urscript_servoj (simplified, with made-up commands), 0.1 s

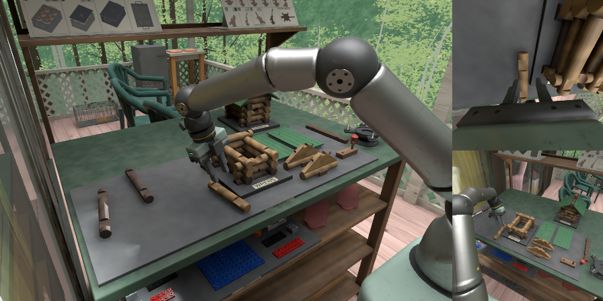R joints -47 44 -24 74 4 79 14, 539 270 86, -11 -30 -95, 22 -94 27, 34. Torso joints 474. Camera -55 643 504, 75 -50 -44, -55 -83 0
servoj([-0.8185, 0.7684, -0.4206, 1.2902, 0.0737, 1.3728, 0.2402])
rq_move(176)
set_torso([0.474])

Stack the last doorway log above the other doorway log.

servoj([-0.8358, 0.7941, -0.4323, 1.2827, 0.0953, 1.3904, 0.3351])
